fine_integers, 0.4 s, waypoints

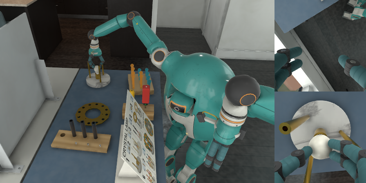R 206 -730 136, 0 -1 -100, 71 -70 0, 26, tips 0 -22 145, 12 21 146, -12 22 147. L 399 358 412, 1 0 -100, -96 -29 -1, 60, tips 0 39 145, 12 -38 146, -12 -38 146. Base. Camera 829 515 933, -50 -62 -60, -79 62 2
20609,-73046,13623,28943,12098,-110,2603,0,-2160,14481,1152,2061,14567,-1152,2244,14675,39888,35818,41223,-25150,18760,-59,6008,0,3931,14534,1152,-3787,14637,-1151,-3788,14637,0,0,0

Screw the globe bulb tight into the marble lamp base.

20502,-73231,13280,31383,-1954,-97,1036,0,-1751,14407,1152,1915,14526,-1151,1840,14580,39885,35638,41297,-25139,18755,-50,6041,0,3936,14540,1151,-3834,14619,-1151,-3834,14619,-4,-17,-5
